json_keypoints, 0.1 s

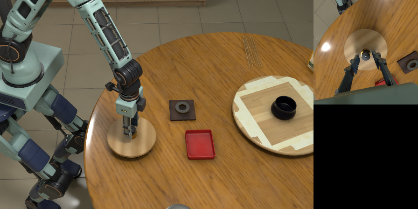R 460 -34 90, 1 1 -100, 2 100 1, 48. Base. Camera 786 -791 1224, -19 61 -77, 95 32 2
{"arm": {"points": [459.2, -34.6, 210.1, 459.7, -67.7, 89.9, 460.8, -0.2, 90.3]}, "base": [0.0, 0.0, 0.000]}

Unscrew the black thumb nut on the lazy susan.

{"arm": {"points": [459.2, -34.5, 210.2, 460.0, -49.3, 90.1, 460.5, -18.5, 90.3]}}
